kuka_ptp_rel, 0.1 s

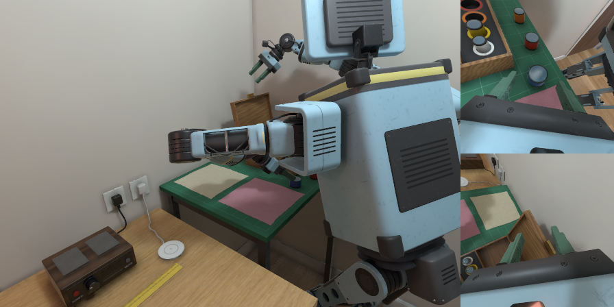R joints 136 1 -86 42 -61 65 -64, 653 85 1281, 32 67 -67, 86 9 51, 56. L joints 106 65 -110 134 -74 32 -49, 311 115 917, -9 -76 -65, -99 12 0, 80. Torso joints 442. Base. Camera -519 671 1411, 87 -32 -37, -37 -93 -6

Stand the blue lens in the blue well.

; hold
